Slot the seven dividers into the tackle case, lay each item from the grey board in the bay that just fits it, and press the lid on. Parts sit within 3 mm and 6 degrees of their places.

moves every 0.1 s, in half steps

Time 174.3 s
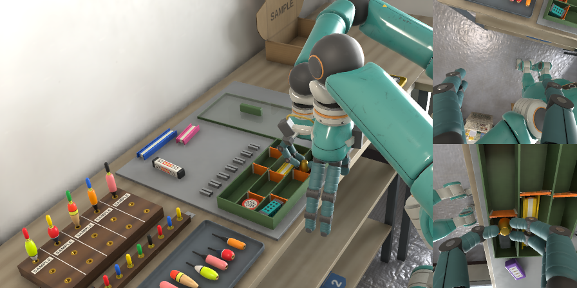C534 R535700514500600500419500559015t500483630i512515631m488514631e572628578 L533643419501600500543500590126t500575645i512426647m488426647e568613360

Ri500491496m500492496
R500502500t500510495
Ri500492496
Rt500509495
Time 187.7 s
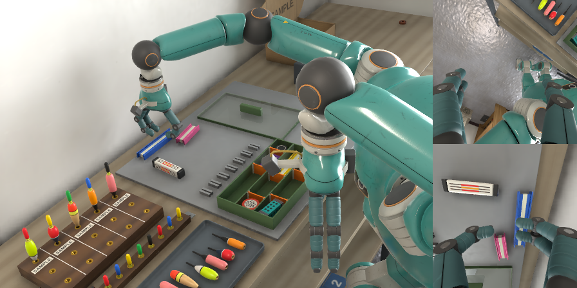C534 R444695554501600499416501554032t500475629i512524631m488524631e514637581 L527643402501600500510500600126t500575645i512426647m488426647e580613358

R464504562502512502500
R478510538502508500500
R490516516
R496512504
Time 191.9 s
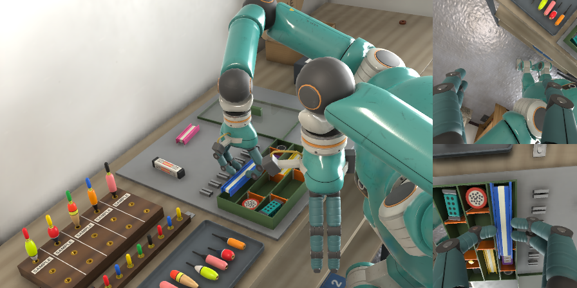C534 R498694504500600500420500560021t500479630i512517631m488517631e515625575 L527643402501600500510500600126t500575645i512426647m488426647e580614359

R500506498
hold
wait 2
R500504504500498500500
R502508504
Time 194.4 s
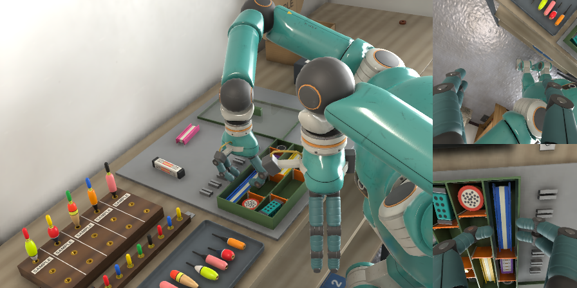C534 R498700504500600500419500558035t500473629i512525630m488525630e514627575 L527643402501600500510500600126t500575645i512426647m488426647e580614359

R500496500
R500494500
R500490500
R500486500
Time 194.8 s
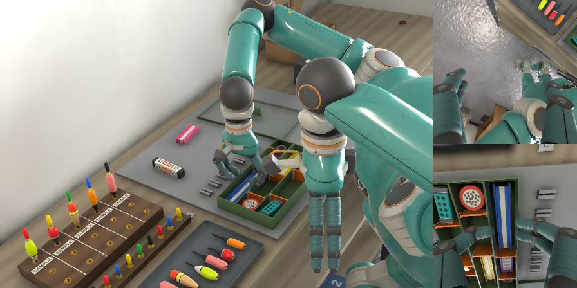C534 R498699504500600500419500558035t500473629i512525630m488525630e514626576 L527643402501600500510500600126t500575645i512426647m488426647e580614359

R496484506t500502500i500499500m500499500
R490484514t500505499i500498499m500497499
R478488538500498500500t500502500i500499500m500499500
R462494570500496500500t500503499i500498499m500498499
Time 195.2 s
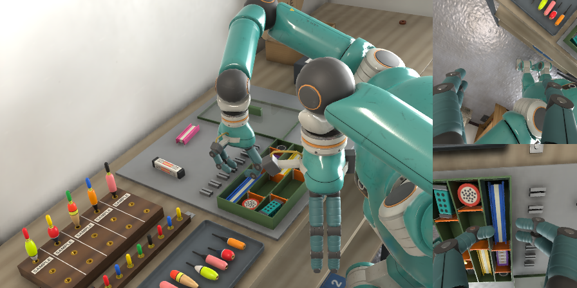C534 R495695508500600500418500558031t500476629i512524630m488524630e516626579 L527643402501600500510500600126t500575645i512426647m488426647e580614359

R449500592500494500500t500499501i500500501m500500501
R443500600500494500500e536512554
R441500604502494500500
R441500604502492502500
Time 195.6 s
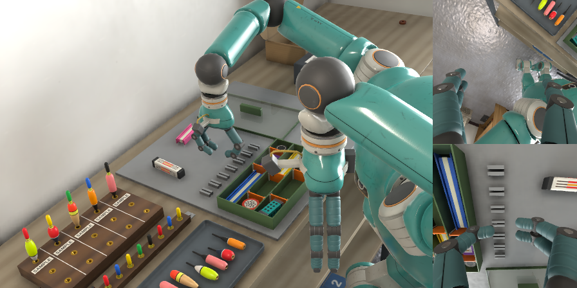C534 R483695529500600500416501554031t500475630i512524631m488524631e524629591 L527643402501600500510500600126t500575645i512426647m488426647e580614358

R443502604502492500500
R441500604502494500500
R443500600502494500500e516508518
R445500598502494500500
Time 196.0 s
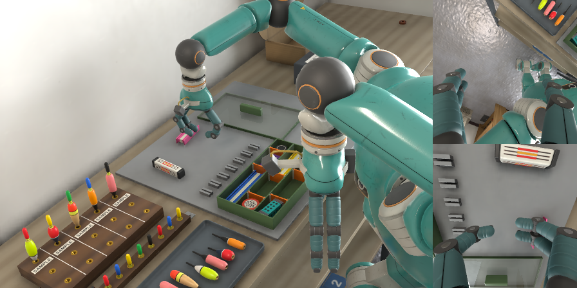C534 R470695552501600500413501550032t500475630i512524631m488524631e529633598 L527643402501600500510500600126t500575645i512426647m488426647e580614358

R450500588502494502500
R458502574
R472504552500496500500
R486512528
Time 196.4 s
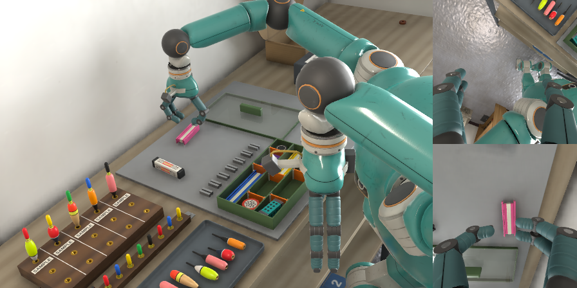C534 R461696568500600499411501546032t500475630i512524631m488524631e529636599 L527643402501600500510500600126t500575645i512426647m488426647e580614358

R494514510
R498510502
hold
R500502500
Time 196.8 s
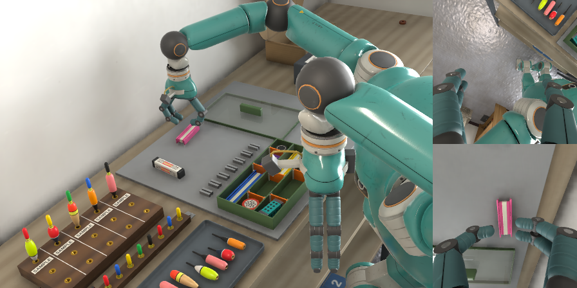C534 R460698569500600500411500546032t500475630i512524631m488524631e529637599 L527643402501600500510500600126t500575645i512426647m488426647e580614359

hold
hold
hold
R500518500
R500534502500502500500
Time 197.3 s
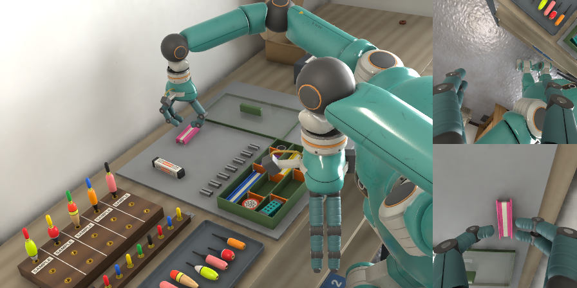C534 R460701569500600500411500546032t500475630i512524631m488524631e529637599 L527643402501600500510500600126t500575645i512426647m488426647e580614359

R500536502
R500526502
R500514500
R500506500t500504500i500496500m500495500
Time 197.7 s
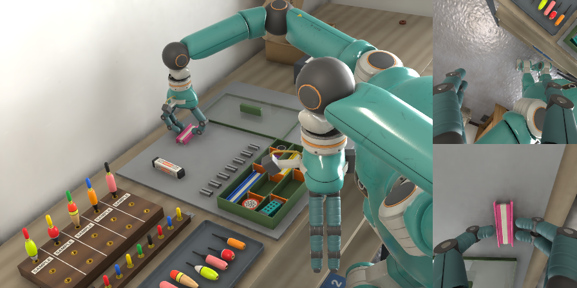C534 R460705570500600500412500547032t500475630i512524631m488524631e528639600 L527643402501600500510500600126t500575645i512426647m488426647e580614359

R502504500t500505500i500495500
Ri500495500m500495500
R500502500t500503500i500495500m500495500
Rt500502500i500495500m500495500
Rt500499499i500499499m500499499
Rt500501498i500498498m500498498
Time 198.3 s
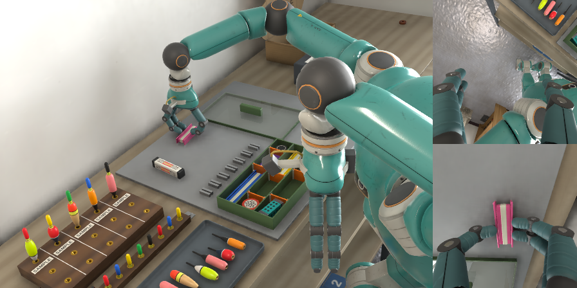C534 R460706570500600500412500547022t500479630i512518631m488518631e528640600 L527643402501600500510500600126t500575645i512426647m488426647e580614359

hold
Rt500504498i500497499m500497499
R500496500
R500480500t500505498m500496499e500486496
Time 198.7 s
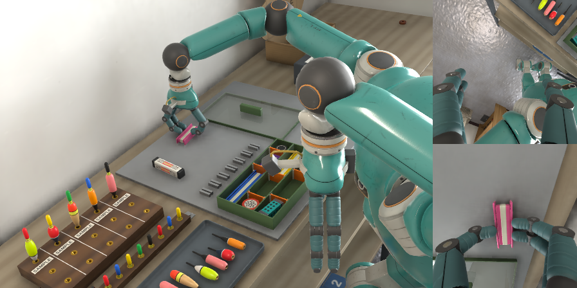C534 R460706570500600500412500547022t500479629i512518630m488518630e528640600 L527643402501600500510500600126t500575645i512426647m488426647e580614358

R502460496i500496499
R516442478500502500500t500506498m500495499
R532438454500504500500i500495498m500495498
R552458428500504500500
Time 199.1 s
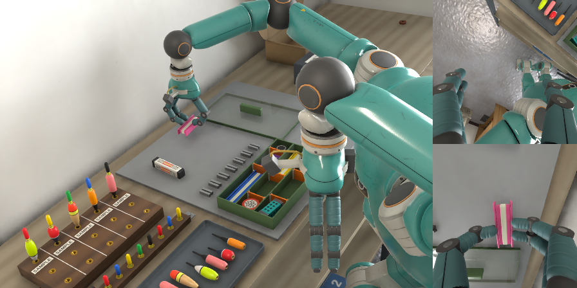C534 R464695565500600500412500548022t500479630i512518631m488518631e530635600 L527643402501600500510500600126t500575645i512426647m488426647e580614359

R567484408500504500500
R573498400500506500500e502482494
R575500398498506500500e496476486
R575500400498506500500
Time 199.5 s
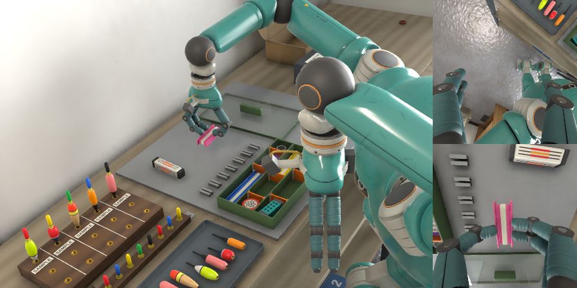C534 R480693544500600500414499551022t500479630i512518631m488518631e531630598 L527643402501600500510500600126t500575645i512426647m488426647e580614359

R573500400498506500500
R573500398498506498500
R573500398498506498500
R573498402e464476444
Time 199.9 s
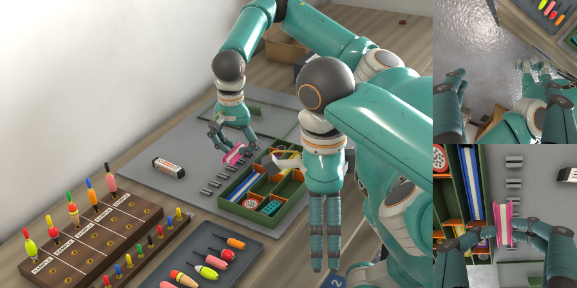C534 R496693522500600500417500555022t500479630i512518631m488518631e525627590 L527643402501600500510500600126t500575645i512426647m488426647e580614359

R571498406498504500500e466472438
R560500418498506498500e470474440
R548502436e474484448
R530508460
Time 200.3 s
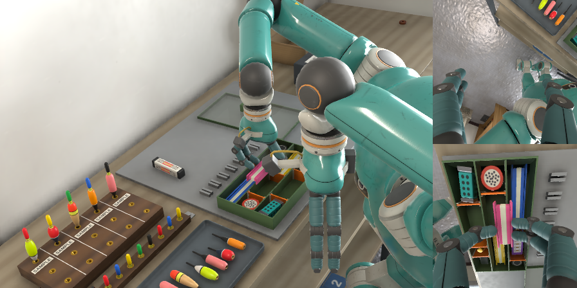C534 R510693504500600500418500558022t500479630i512518631m488518631e518621577 L527643402501600500510500600126t500575645i512426647m488426647e580613359

R514514480498502500500
R504512494
R500506498
R500502500
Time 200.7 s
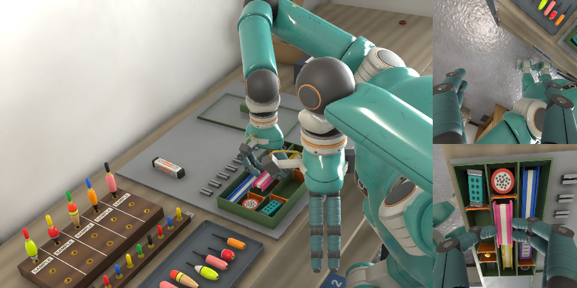C534 R512695502500600500419500559022t500479630i512518631m488518631e516622575 L527643402501600500510500600126t500575645i512426647m488426647e580613358

hold
hold
R500516502
R498528502
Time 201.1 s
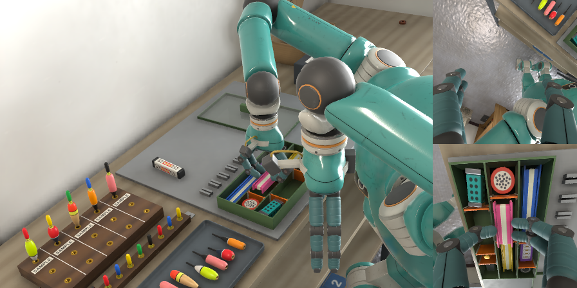C534 R512697502500600500419500559022t500479630i512518631m488518631e516622575 L527643402501600500510500600126t500575645i512426647m488426647e580613358

R498526502
R500516502
R502508500
hold
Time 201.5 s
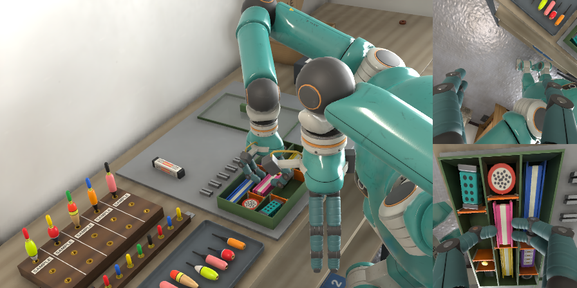C534 R511700502500600500419500559022t500479630i512518631m488518631e515624575 L527643402501600500510500600126t500575645i512426647m488426647e580614358

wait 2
Rt500503498i500497499m500497499
R498498500t500499500i500499500m500499500
Rt500498500i500502500m500502500
Rt500497500i500503500m500503500
Rt500495500i500507500m500507500
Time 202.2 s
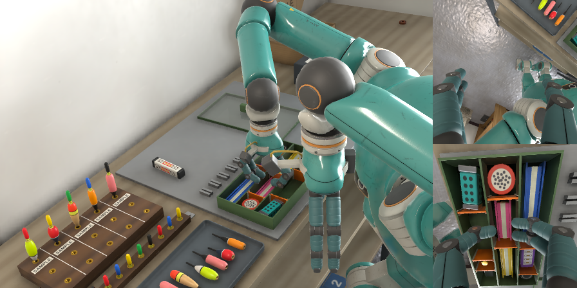C534 R511700502500600500419500559024t500478630i512519631m488519631e515624575 L527643402501600500510500600126t500575645i512426647m488426647e580613358

Ri500507500m500507500
hold
hold
hold
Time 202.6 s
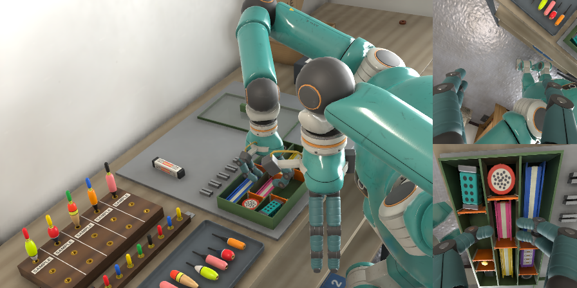C534 R511700502500600500419500559035t500473630i512526631m488526631e515624575 L527643402501600500510500600126t500575645i512426647m488426647e580613358

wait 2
R500498500
R500496500
R500494500
R500492500
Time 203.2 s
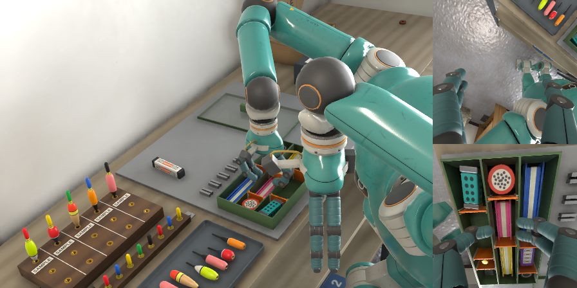C534 R511699502500600500419500559035t500473630i512526631m488526631e515624575 L527643402501600500510500600126t500575645i512426647m488426647e580613358

R500488500
R496484502500496500500t500502500i500499500m500499500
R488480506500488500500t500504499i500498499m500497499
R466484516502474500500t500505500i500496500m500496500
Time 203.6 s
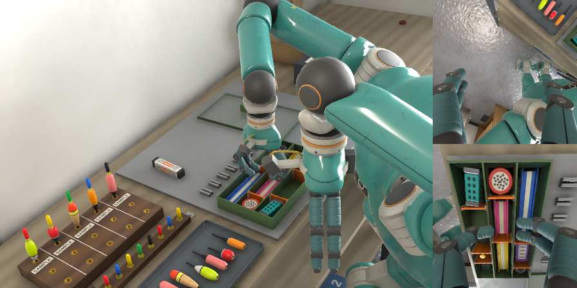C534 R509695503500600500415500553032t500476629i512525630m488524631e516623576 L527643402501600500510500600126t500575645i512426647m488426647e580613358

R436494530502454500500t500501499i500499499m500499499
R416500542500440500500t500502499i500498499m500498499e504526526
R408500545500434500500t500501500i500497500m500498500e504522522
R404500545502432502500t500499500i500499500m500499500
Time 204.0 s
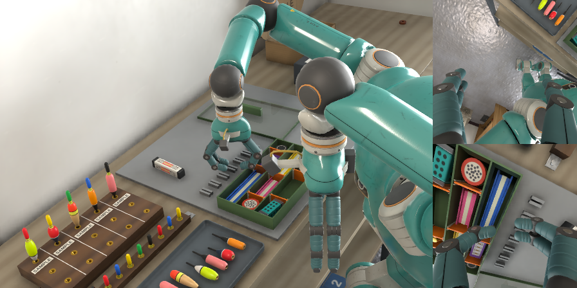C534 R491695512501600500401501510027t500478629i512522630m488522630e517628581 L527643402501600500510500600126t500575645i512426647m488426647e580614358

R404502545502430502500t500501499i500497499m500497499
R404502543502430502500t500499500i500500501m500499500
R404500543502430500500t500503500i500498500m500498500
R406500543502432500500t500500501i500500501m500500501
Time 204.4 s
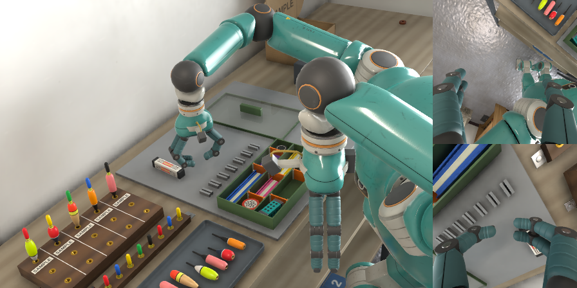C534 R469695521501600500409501459025t500478629i512521630m488520630e514634581 L527643402500600500510500600126t500575645i512426647m488426647e580614359

R410502541500434502500t500503500i500498500m500498500e484514482
R418502538500440502500t500500501i500500501m500500501
R430500532502450502500
R452504524502464502500i500501500m500501500
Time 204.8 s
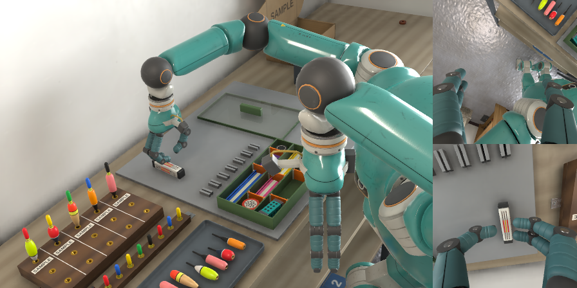C534 R452695529500600500433500426024t500479630i512520631m488520631e510638576 L527643402501600500510500600126t500575645i512426647m488426647e580614358

R476512512502478500500
R490514504500490500500
R496510500
R500504500
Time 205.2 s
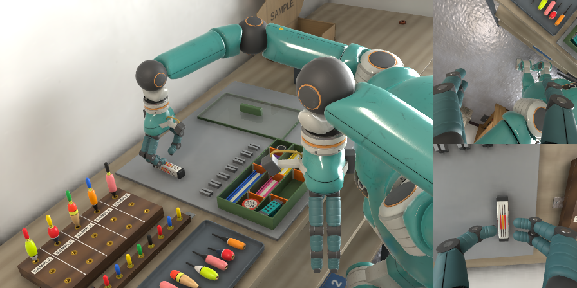C534 R450698530501600500438500422025t500479630i512521631m488520630e509640575 L527643402501600500510500600126t500575645i512426647m488426647e580614358

hold
hold
hold
R500516504500502500500
R502530508500506500500
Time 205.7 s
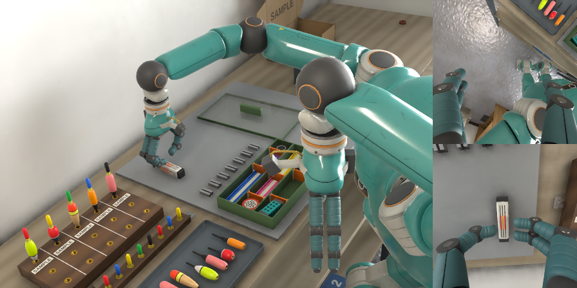C534 R450699530500600500437500422025t500479630i512521631m488520630e509641576 L527643402501600500510500600126t500575645i512426647m488426647e580614358

R502530506
R500520500
R500512498
R500506500t500504500i500496500m500496500
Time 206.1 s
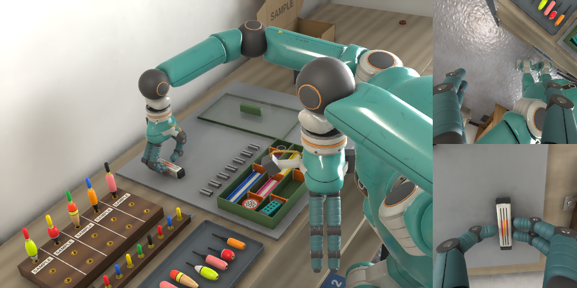C534 R450704531500600500436500423025t500479630i512521631m488520630e509643576 L527643402501600500510500600126t500575645i512426647m488426647e580614358

Rt500505500i500495500m500495500
R500502500i500495500
Rt500504500i500495500m500495500
Ri500495500m500495500
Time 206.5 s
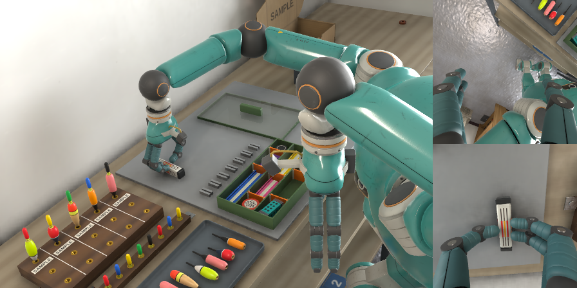C534 R450704531500600500436500423016t500483630i512516631m488516630e509643577 L527643402501600500510500600126t500575645i512426647m488426647e580614358

Rt500499499i500499500m500499500
Rt500501498i500499499m500498499
Rt500502497i500499498
Rt500504498i500497499m500497499
R500496500m500497499
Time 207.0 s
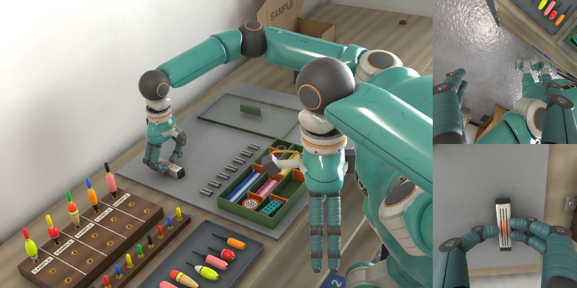C534 R450704531500600500436500423015t500483629i512515630m488515631e509643576 L527643402501600500510500600126t500575645i512426647m488426647e580614358

R500482500t500505498i500496499m500496498
R504464500500502500500
R522446490500516500500t500506497i500495498m500495498e512466506
R546436478500534500500e518458512
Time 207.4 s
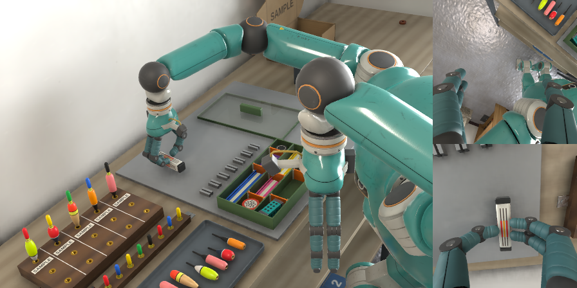C534 R452697530500600500432500427015t500483630i512515631m488515631e510639577 L527643402501600500510500600126t500575645i512426647m488426647e580613358

R574456466500550502500e526460524
R598484459500558500500
R608498455498560500500
R610500453498562500500
